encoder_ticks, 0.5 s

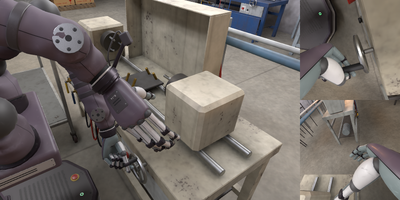R joints 32 -26 -2 128 128 -28 -62, 418 -467 972, 73 4 -68, -18 -95 -25, 114, tips 15 -24 137, 21 109 141, 4 109 141, -13 110 136, -28 111 118. L joints -49 65 4 101 29 6 129, 389 -323 631, 18 -90 -41, 24 -36 90, 0, tips 5 -48 134, 18 -34 134, 7 -40 65, -9 -36 57, -23 -36 52. Torso joints 367. Camera 175 -791 1301, 44 69 -57, 84 -54 0
2411,1751,2030,3502,3503,1729,1344,114,15,-24,137,21,109,141,4,109,141,-13,110,136,-28,111,118,1489,2793,2088,3203,2383,2121,3512,0,5,-48,134,18,-34,134,7,-40,65,-9,-36,57,-23,-36,52,367

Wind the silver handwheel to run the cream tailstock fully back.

2411,1751,2030,3503,3503,1728,1345,114,15,-24,137,21,109,141,4,109,141,-13,110,136,-28,111,118,1495,2771,2092,3240,2387,2110,3501,1,14,-28,139,16,-57,140,7,-36,73,-9,-34,64,-23,-33,57,367
